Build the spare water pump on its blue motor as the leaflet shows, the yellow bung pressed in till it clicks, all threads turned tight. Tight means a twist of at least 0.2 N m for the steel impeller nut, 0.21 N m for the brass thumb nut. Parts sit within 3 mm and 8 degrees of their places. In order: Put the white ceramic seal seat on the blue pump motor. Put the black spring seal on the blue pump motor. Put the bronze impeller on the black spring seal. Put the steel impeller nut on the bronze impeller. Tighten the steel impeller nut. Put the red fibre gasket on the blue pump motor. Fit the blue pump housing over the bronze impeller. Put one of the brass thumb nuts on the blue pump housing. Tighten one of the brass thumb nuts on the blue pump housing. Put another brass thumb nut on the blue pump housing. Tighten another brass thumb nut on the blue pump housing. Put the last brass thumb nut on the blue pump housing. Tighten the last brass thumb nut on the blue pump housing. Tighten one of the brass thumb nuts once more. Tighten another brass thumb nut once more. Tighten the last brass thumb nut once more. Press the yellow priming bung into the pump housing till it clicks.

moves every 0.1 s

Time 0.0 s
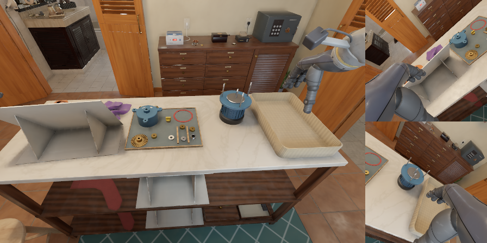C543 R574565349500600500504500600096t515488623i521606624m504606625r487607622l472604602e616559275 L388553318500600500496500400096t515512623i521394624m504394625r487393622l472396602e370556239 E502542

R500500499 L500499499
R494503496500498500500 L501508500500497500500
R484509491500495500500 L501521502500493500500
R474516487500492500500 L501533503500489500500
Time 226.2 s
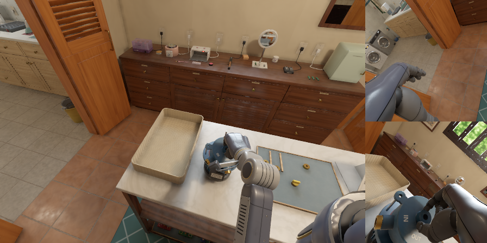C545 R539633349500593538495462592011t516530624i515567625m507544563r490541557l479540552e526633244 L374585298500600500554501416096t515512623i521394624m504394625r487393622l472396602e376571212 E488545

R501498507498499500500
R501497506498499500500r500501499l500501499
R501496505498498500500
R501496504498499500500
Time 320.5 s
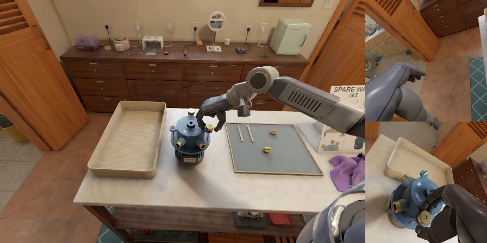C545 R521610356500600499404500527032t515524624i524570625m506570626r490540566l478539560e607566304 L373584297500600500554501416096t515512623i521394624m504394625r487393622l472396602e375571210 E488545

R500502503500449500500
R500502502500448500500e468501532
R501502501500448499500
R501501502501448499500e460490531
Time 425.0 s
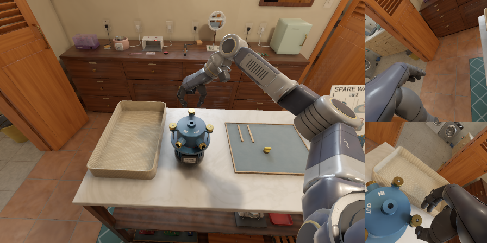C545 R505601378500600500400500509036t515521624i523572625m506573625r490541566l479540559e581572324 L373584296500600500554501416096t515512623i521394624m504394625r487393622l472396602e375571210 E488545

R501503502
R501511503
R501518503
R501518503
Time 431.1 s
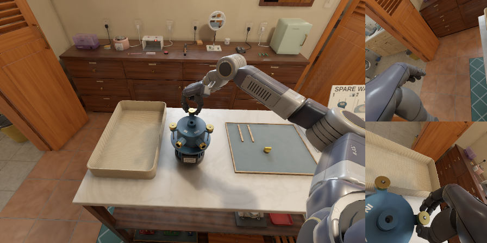C545 R505610378500600500415500553024t515525624i524563625m506563625r491540566l479539560e588576319 L373584296500600500554500416096t515512623i521394624m504394625r487393622l472396602e375571210 E488545

Rt502523494i498488496m500491496r500500497l500500497
Rt502524493i498487496m500490496
Rt503523492i498486495m499489495r500500497l501500497
Ri498485495r499500497l501501498
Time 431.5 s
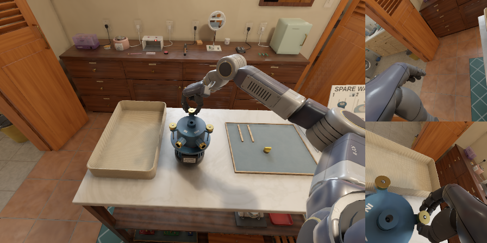C545 R505610378500600500415500553019t515528624i524562625m506562624r491540562l479539556e588576319 L373584296500600500554500416096t515512623i521394624m504394625r487393622l472396602e375571210 E488545

R500501502500502500500l501501498
R500501502500515500500r500500497l500500498
R501502501500531500500
R501502501500540500500t504524492m500490496r500501497l500500498e499476504
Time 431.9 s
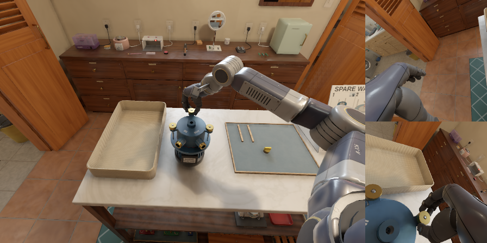C545 R505610378500600500436500577019t513528624i524561625m506562624r490540559l479540554e589574319 L373584296500600500554500416096t515512623i521394624m504394625r487393622l472396602e375571209 E488545

R501501502500540500500t505525492m500489496l500501498
R501501502500526500500t507528490i497484494m499487495
R501501502500510500500t511531488i497484494m499484493r500501499l500501499
Rt513532487i496484493m499484492l500501499
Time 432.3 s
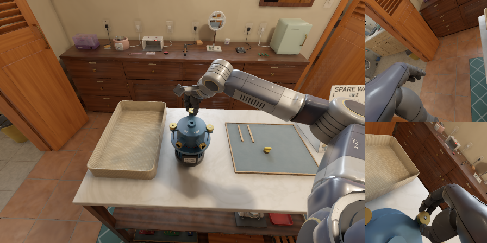C545 R505610378500600500462500593017t509529623i525560625m507562625r490541557l478541552e588570321 L373584296500600500554500416096t515512623i521394624m504394625r487393622l472396602e375571210 E488545

Rr500501499
R501501502499502500500t514531487r499501499
R501502501499515500500
R501502501500527500500e481485512
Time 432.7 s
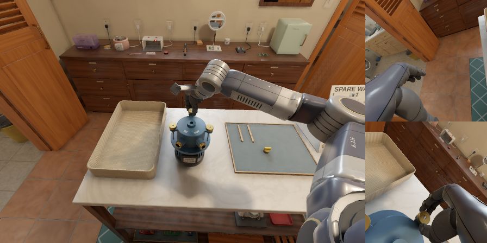C545 R505610378500600500476500597018t511529623i523561625m507562625r490542556l478542551e586569322 L373584296500600500554500416096t515512623i521394624m504394625r487393622l472396602e375571210 E488545

R500501502500521500500
R500502502500509500500t512531488i497481493r500501500
hold
Rt513531487
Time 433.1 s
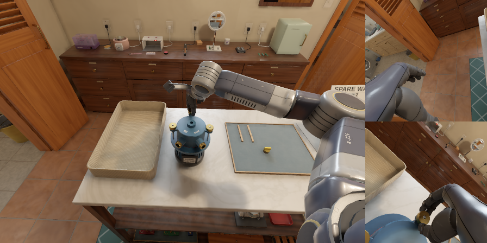C545 R505610378500600500489500599018t512529623i523561626m507562625r490543556l478542551e583567324 L373584296500600500554500416096t515512623i521394624m504394625r487393622l472396602e375571210 E488545

hold
hold
R500502501500514500500
R500502501500525500500t514532487i497481492
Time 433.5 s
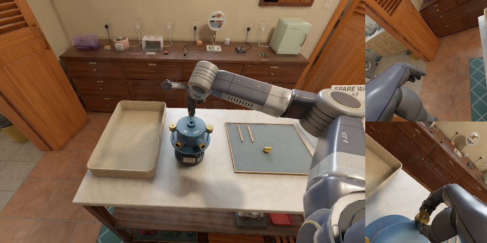C545 R505610378500600500503500600018t512529624i523562626m507562625r490543556l478542551e581567325 L373584296500600500554501416096t515512623i521394624m504394625r487393622l472396602e375571210 E488545

R499502501500519500500e480489510
hold
hold
hold
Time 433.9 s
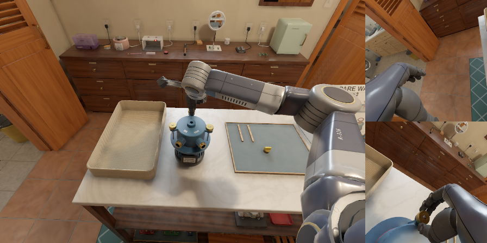C545 R505610378500600500514500599018t512529624i523562626m507562625r490543556l478542551e578565326 L373584296500600500554500416096t515512623i521394624m504394625r487393622l472396602e375571210 E488545

R500502501500512500500
R500502501500522500500
R499502502500516500500
R499502502500506500500t515532487i497480492
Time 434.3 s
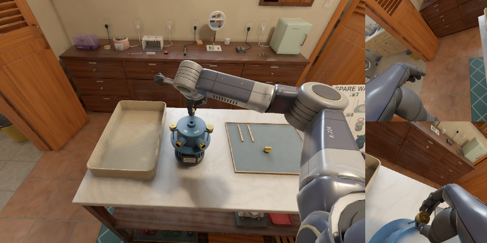C545 R505610378500600500533500594018t512529624i523561625m507562625r490543556l478542551e573565328 L373584296500600500554500416096t515512623i521394624m504394625r487393622l472396602e375571210 E488545

hold
hold
Rt513525491i497485494m499488494
Rt504509498i499495498m499496498
Rt500499500i500501500m500501500
